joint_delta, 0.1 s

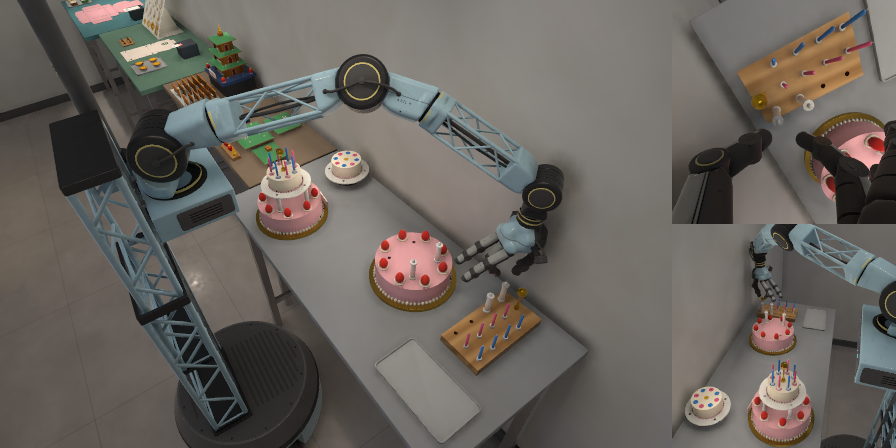R joints 23 74 -36 55 -143 -66 -30, 730 -543 158, -9 4 -100, -90 42 9, 31, tips 0 -28 176, 30 124 157, 0 26 178, -30 125 157. Torso joints 766. Camera 20 -992 1075, 32 65 -69, 86 -50 -8

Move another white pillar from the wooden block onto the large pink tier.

R508514501481505505501501t500500500i500500501m500500500r500500500
